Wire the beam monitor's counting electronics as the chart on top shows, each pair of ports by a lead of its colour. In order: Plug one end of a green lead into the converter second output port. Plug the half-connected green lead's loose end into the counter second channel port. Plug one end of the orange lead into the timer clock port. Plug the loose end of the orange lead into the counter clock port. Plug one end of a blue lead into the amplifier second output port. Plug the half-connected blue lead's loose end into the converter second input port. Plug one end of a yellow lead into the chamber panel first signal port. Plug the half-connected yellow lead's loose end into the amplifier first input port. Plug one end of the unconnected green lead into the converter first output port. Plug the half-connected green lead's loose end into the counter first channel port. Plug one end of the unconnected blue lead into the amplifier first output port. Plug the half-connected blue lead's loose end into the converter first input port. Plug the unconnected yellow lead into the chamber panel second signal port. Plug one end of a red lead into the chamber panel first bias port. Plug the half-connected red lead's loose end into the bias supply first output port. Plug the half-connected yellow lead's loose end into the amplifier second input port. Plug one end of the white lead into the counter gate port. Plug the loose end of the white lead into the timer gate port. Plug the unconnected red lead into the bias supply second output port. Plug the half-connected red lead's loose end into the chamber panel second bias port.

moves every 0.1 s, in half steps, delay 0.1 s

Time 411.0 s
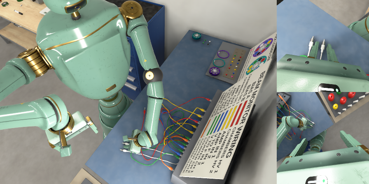C555 R433647303500600500418500443110e360598306 L454743330434574512517500598028e498659380

L500500500500500500472
hold
L500500500498500499500
hold
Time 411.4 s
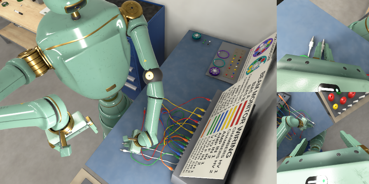C555 R433647303500600500418500443110e360598306 L454743330434574512517500598011e499659380

hold
hold
L500476500500494500500
L503452499500486500500
L514444502500474500500
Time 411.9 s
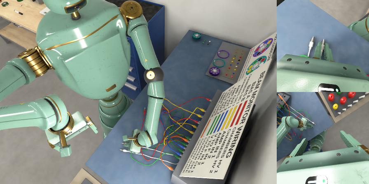C555 R433647303500600500418500443110e360598306 L454740329434575509514500599011e506654381

L525448503500466500500
L531456504501464503500
L533466505501464503500
L536472504500462500500
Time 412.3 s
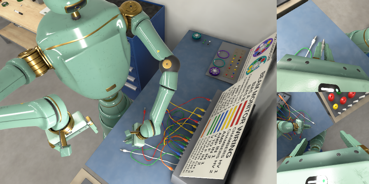C555 R433647303500600500418500443110e360599306 L460729330433574493489500599011e522644387

L539474503500462500500
L540476503500462500500
L540478503500462500500
L539476503500464500500
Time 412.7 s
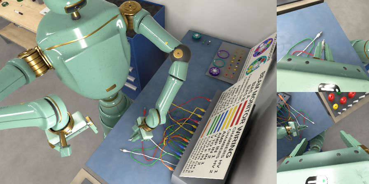C555 R433647303500600500418500443110e360599306 L468723330438574474461500592011e532636393

L539476503500464500500
L541476502498462499500
L539478503500462500500
L540478503500462500500
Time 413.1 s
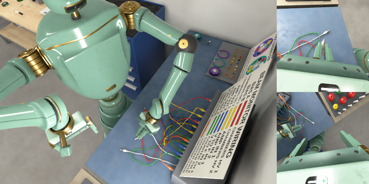C555 R433647303500600500418500443110e360598306 L477718331448574458437500578011e535625395

L539480503501462498500
L539482503499464497500e492454494
L539482503498464499500e502472505
L539482503500462500500e509482513
